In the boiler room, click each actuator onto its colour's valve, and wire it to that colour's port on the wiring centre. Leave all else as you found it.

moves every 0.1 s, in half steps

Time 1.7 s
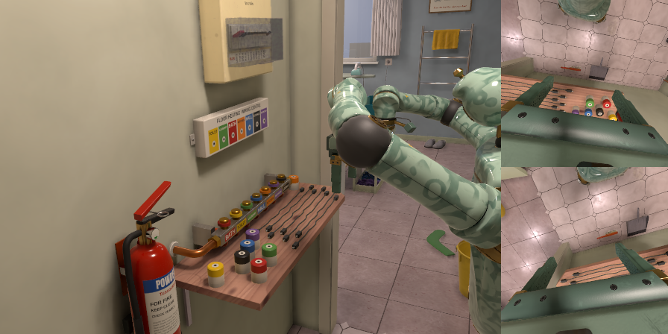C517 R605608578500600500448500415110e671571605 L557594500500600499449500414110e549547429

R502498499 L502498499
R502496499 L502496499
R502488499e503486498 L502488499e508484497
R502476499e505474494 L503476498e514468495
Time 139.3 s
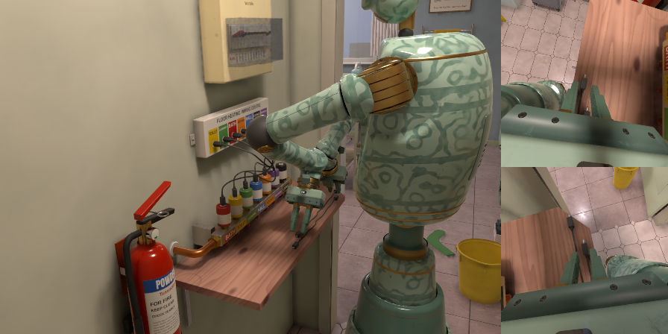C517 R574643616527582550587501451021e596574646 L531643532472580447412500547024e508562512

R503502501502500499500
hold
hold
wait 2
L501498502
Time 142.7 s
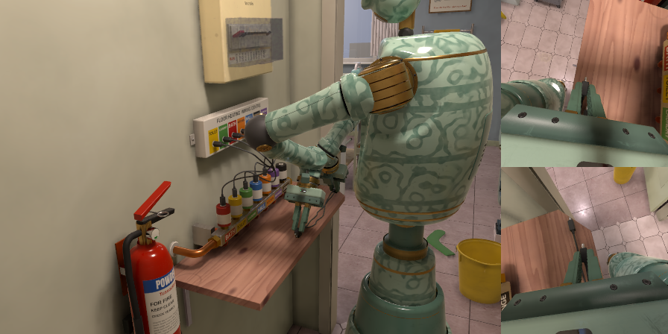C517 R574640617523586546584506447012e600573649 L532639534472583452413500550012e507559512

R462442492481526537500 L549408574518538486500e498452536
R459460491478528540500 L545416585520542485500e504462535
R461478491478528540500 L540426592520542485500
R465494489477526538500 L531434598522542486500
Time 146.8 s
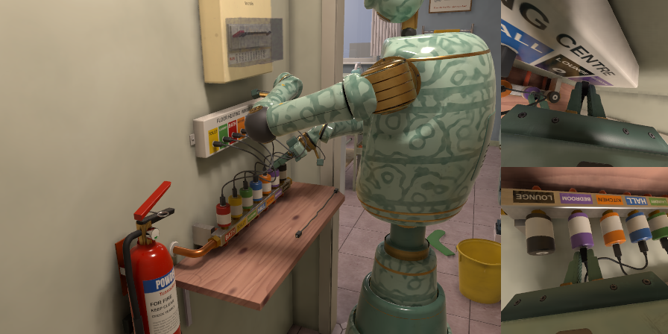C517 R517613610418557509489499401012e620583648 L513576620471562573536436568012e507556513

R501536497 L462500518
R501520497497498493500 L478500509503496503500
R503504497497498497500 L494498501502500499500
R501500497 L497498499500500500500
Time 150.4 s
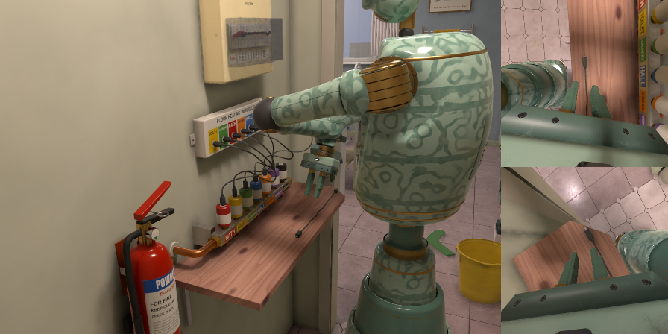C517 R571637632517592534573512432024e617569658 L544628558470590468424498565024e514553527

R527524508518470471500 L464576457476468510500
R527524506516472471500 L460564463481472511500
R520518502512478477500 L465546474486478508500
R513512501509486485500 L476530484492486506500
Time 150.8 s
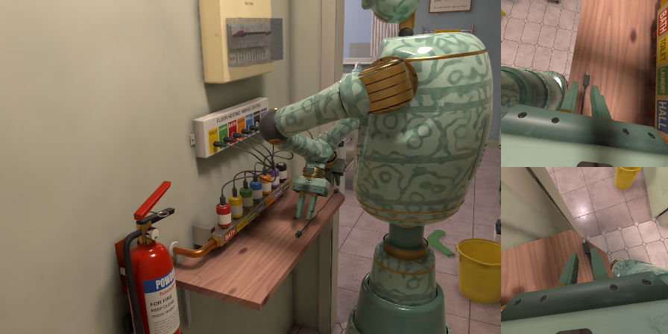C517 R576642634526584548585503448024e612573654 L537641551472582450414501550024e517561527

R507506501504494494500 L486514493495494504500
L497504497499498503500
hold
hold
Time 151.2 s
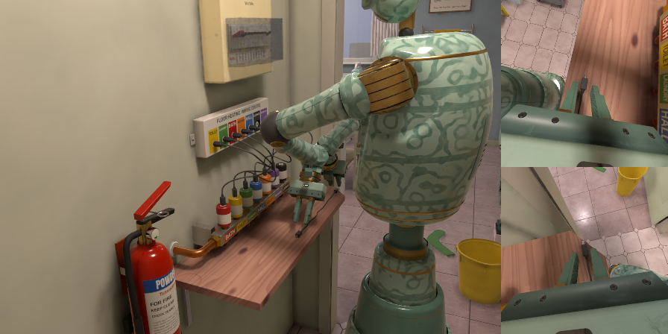C517 R577643634527582551588501452024e611573654 L535644550473580447411500546024e517562527

R505508507500498500500 L495508493
R511518515 L492518486
R511524515500498500500 L493524483500498500500
R507524510 L493524490
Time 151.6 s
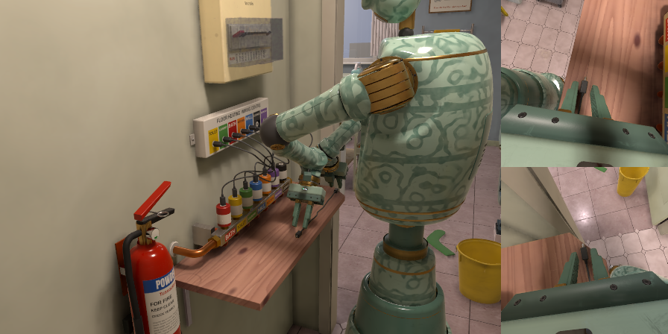C517 R579646636527582551588501453024e614574654 L533647548473580447411500546024e517564525

R504524505 L496524495
R502522504 L498522496
L501512497
R502504499
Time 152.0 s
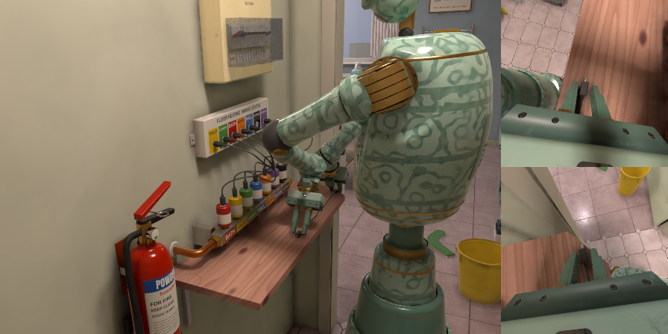C517 R579650637527582551588501453024e615576653 L533651547473580446411500545024e518567524

hold
hold
R500498500500500500476 L500500500500500500476
hold
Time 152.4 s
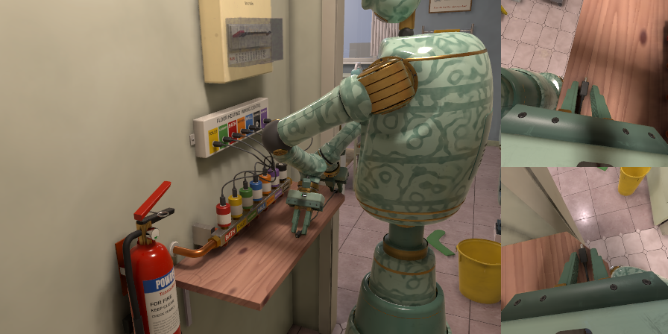C517 R579651637526582551588501453013e615576653 L533651547473580447411500545018e518567524

hold
hold
hold
hold
R499484498 L503482501
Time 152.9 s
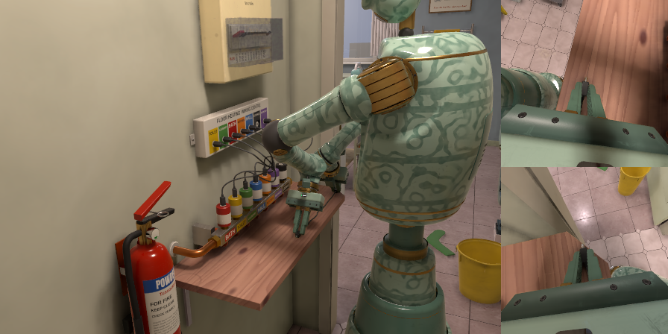C517 R579650637526582551588501453012e615576653 L533651547473580447411500545011e518567524

R498464494499502503500 L505462502502502499500e487480499
R494442487493508509500 L519440509505510496500
R492428482486516519500 L537424519509520490500
R488424477479522527500 L551416528513530486500
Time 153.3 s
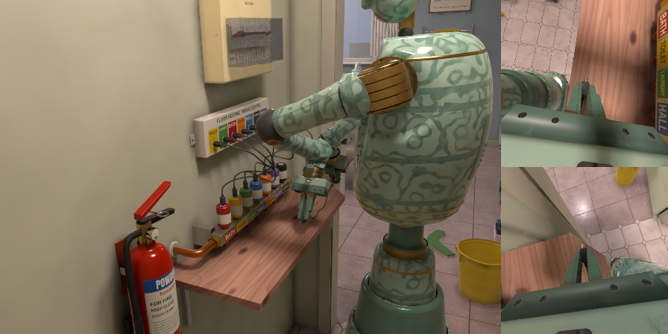C517 R578638634522587544584506446012e616571657 L538638550472584454416502554011e515560525

R484430474474526531500 L554416535516536482500
R479440472472528532500 L544416546518538481500
R474448470470526532500 L526416556521540482500e486464497
R471456467469524533500 L510416563523542483500e484474489
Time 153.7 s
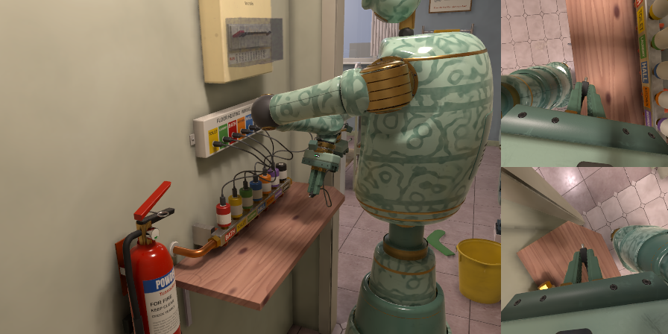C517 R573625628506597522570511430012e624563662 L546621560473593474435502576011e512550526

R468458461469522533500 L499414568525542487500e483476486
R464452452466520532500 L494410568526542489500e484476483
R463446444464518533500 L491404565528542490500e482480477
R462444442462516534500 L491404560528542490500e483486475
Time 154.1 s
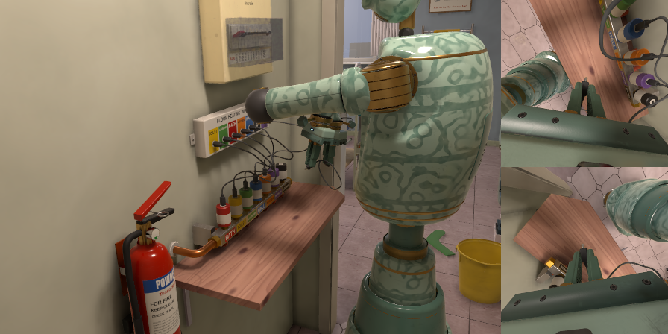C517 R567616620488599502559509420012e631558664 L545604572477597496456493590012e508545522

R460446443465516535500 L491408554530542494500e485494476
R459454456466514537500 L496414545530542498500e487502475
R461466471469514539500 L501426537530540500500
R460480489472516542500 L506438528532538504500
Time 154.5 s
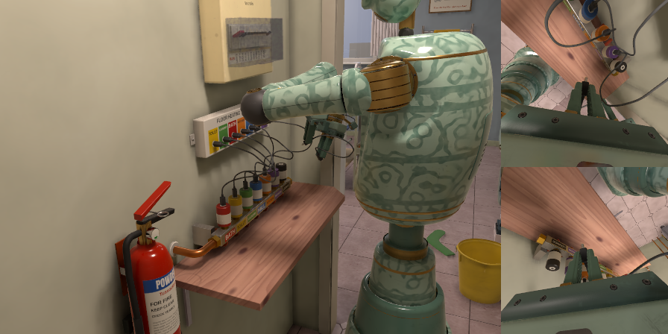C517 R559607611462590481549502413012e638556664 L544587582482596523484475595012e505545517

R458490503475516543500 L504450524534538507500
R448494520479514542500 L482462529534534514500
R433496531482514538500 L454470539537528519500
R418500542485514530500 L419480550536522528500
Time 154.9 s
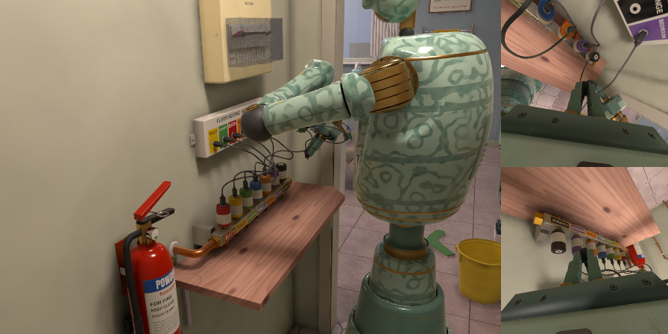C517 R546605615433570473538500407012e646555663 L539577590483584552513450585012e505554511

R409502546489512524500 L396488558536518533500e512574451
R411502547493510518500 L390494558531512532500
R420502543494510516500 L398496552527508528500
R442504532496506511500 L423498540522506521500
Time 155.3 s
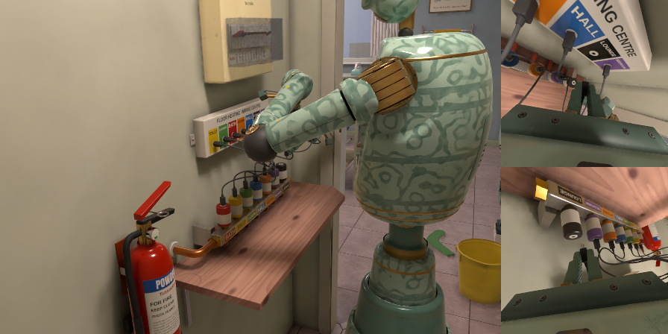C517 R528604624423558474532499405012e640562662 L518576601473567569532438572012e506565502

R465508519498504505500 L450498526514504513500
R486508508 L474500511
L493500503
hold
L502500499500500500500
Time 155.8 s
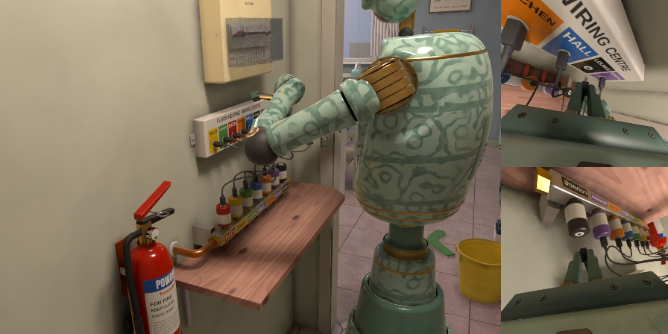C517 R525605626422557474531499405012e637564661 L513576604471562573535437569012e507566500

L500500500
R500506500501500502500 L494500502
R498510501 L490498507
R500514500 L488498507
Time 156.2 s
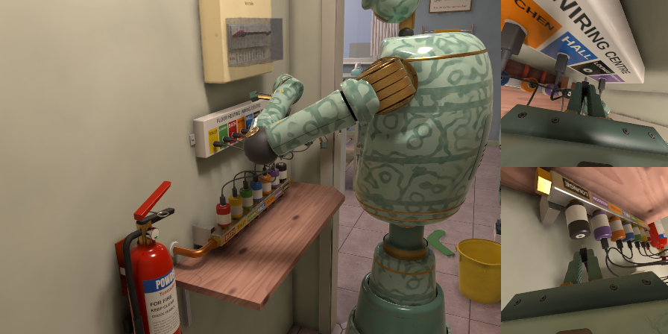C517 R525607626422557474531499405012e637564661 L512576605471563573535437569012e506566500

R500516500 L488498507
R502514499 L488500507
R502512499 L489500505
R502510499 L491498504
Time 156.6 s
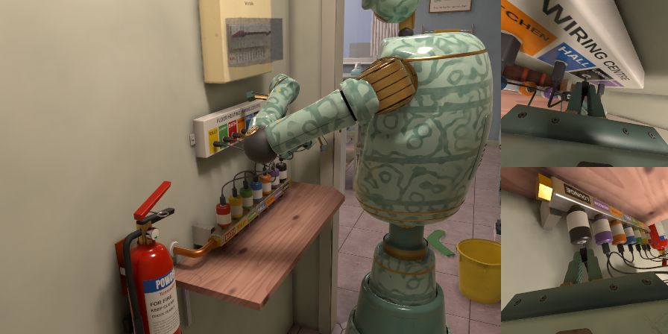C517 R525610626422557474531499405012e637566660 L510576606471562573535437569012e506566501

R499510498 L491498504
R499516498501500497500 L486500508
R500526500 L475500513502498504500
R500538500501500493500 L462500518505494507500
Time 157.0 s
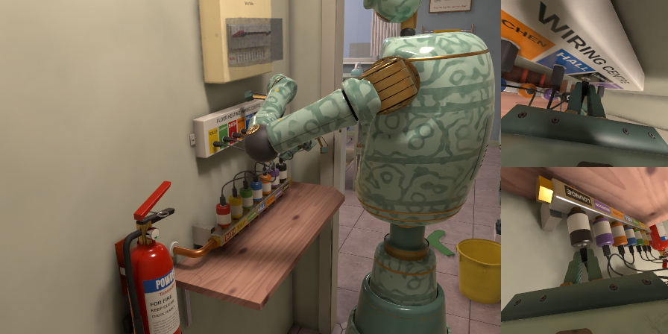C517 R525612626421556475530501405012e636567660 L508576607472563573536437569012e506565501

R499550498501500487500 L452500525506492508500
R501538497 L452500525
R501536497500498489500 L460500519
R501520497499498492500 L478498509503496503500
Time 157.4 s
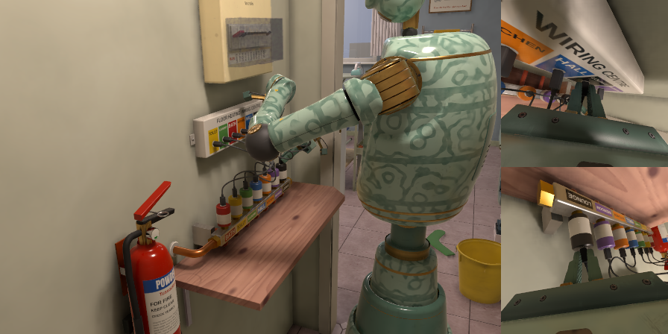C517 R525613626421557476529501404012e636568659 L507576607471562573536437569012e506565502

R503504497497498497500 L494498501502498499500
R503500497 L497498499500500500500
L498498501
hold
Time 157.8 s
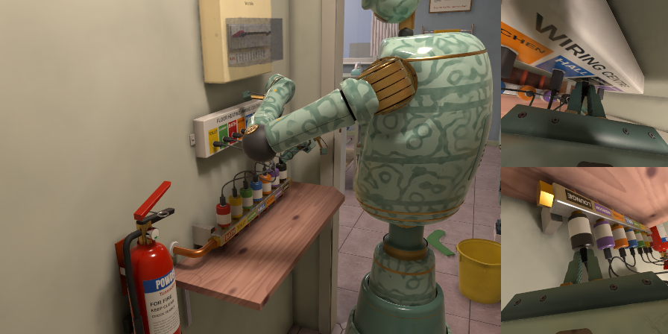C517 R525613626422557475530499405012e636567660 L507576607472563573536437569012e506565501

hold
R500500500500500500500 L500500500500500500500
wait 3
R502500499500500500512 L502500499500500500512
hold
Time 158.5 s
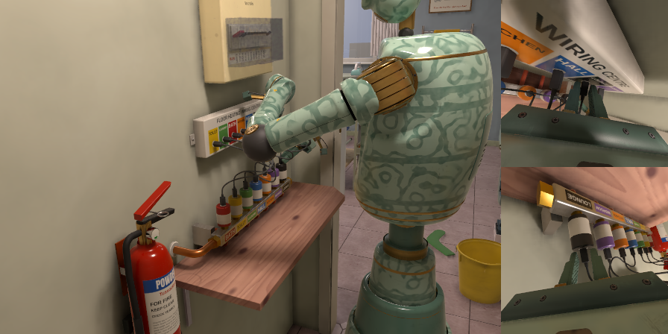C517 R525613626422557475530500405024e636567659 L507576607472563573536437569024e506565501

hold
R500498500
R505496502 L502494495
R519494505 L506482484
R540492507 L522470471503500497500
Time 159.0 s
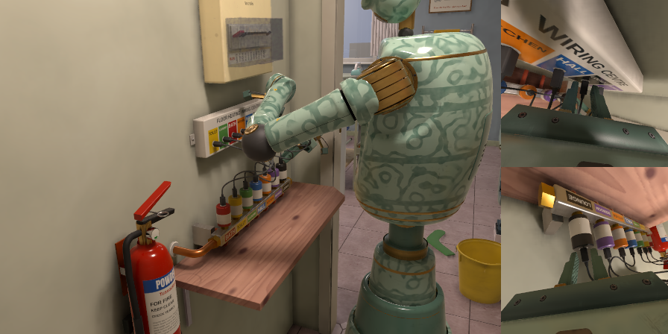C517 R526613626422557475530500405024e638566660 L508576607472563573536437569024e505564500

R559488505499500498500 L552464454505500487500
R568490497 L581468441508502473500
R565494485499502498500 L607484439511502460500
R559498475499502498500 L616506437510502452500
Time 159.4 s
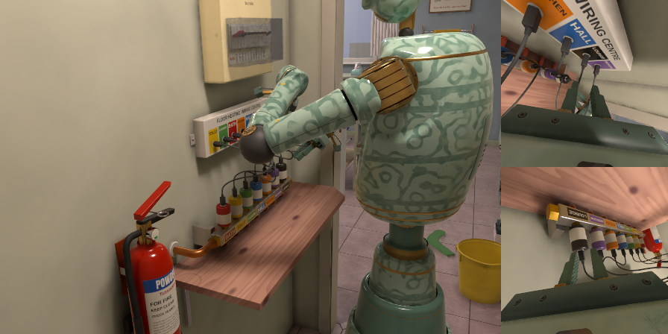C517 R538611627422558475530499405024e648559661 L520569597480562576528429565024e504565494

R558498468500502496500 L613526428504500453500e516542456
R560500468501504491500 L590546416490498461500e514534451
R557500471503506486500 L547570406472494475500
R550502480505506481500 L507590401457490490500
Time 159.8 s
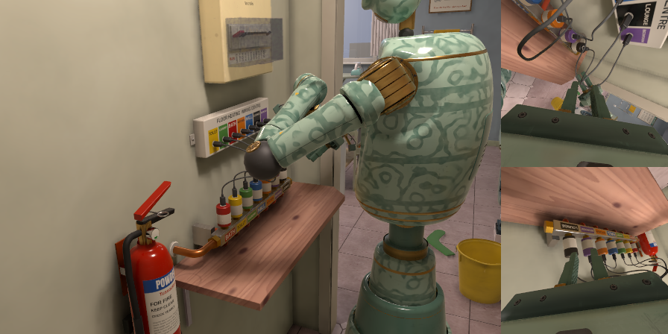C517 R552611620425563478527498404024e656554660 L540578579498569572504428569024e507571484

R544504490506506478500 L477600401450486504500
R540510502506506478500 L462602401449484513500
R537512515506508478500 L451600401452480521500
R533514525506510478500 L446596399456478525500e507502460
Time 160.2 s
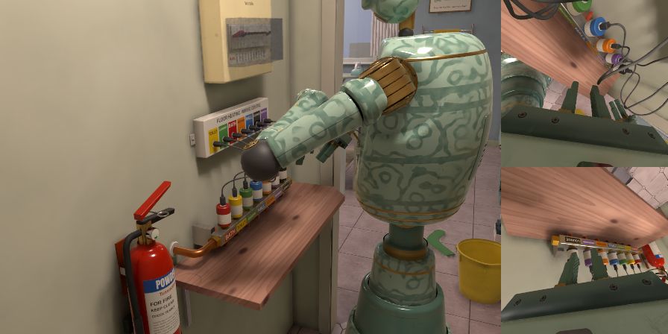C517 R560613620435574484521498402024e657550661 L534598558485588545498454589024e505568474

R526516530504510479500 L444590396461476526500e514510452
R520516531503508481500 L445584393467474525500
R514512527504508483500 L450574395474474524500
R509508522503506488500 L458560407481478521500
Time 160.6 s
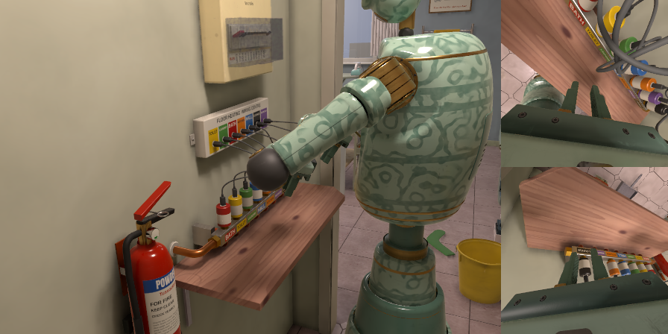C517 R564616626445583490514498401024e657548662 L523615537464591520489474596024e509570463

R504504515503504492500 L469542428489484516500
R502504510502504495500 L480526454493490509500
L491512480
hold
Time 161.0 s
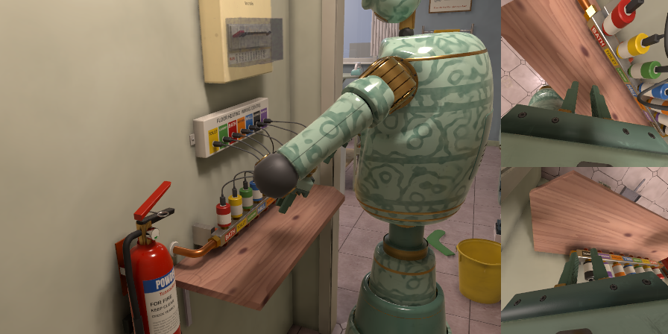C517 R565617628449585493512499401024e656549662 L519621527456589512483479596024e512570455

hold
hold
hold
hold
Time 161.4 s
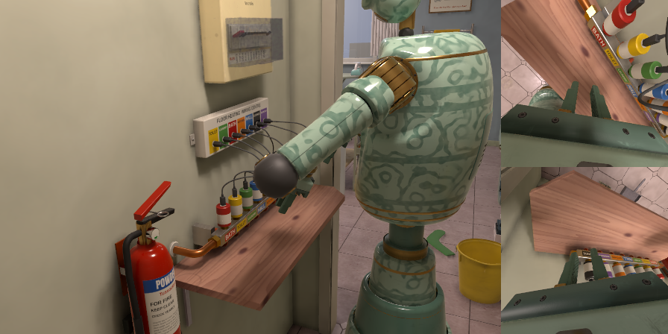C517 R565617628449585493512499401024e656549662 L519621527456589512483479596024e512570455

hold
hold
hold
hold
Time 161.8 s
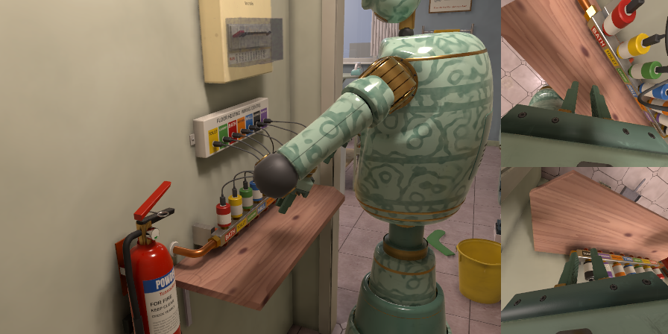C517 R565617628448585493512499401024e656549662 L519621527456589512483479596024e512570455

done
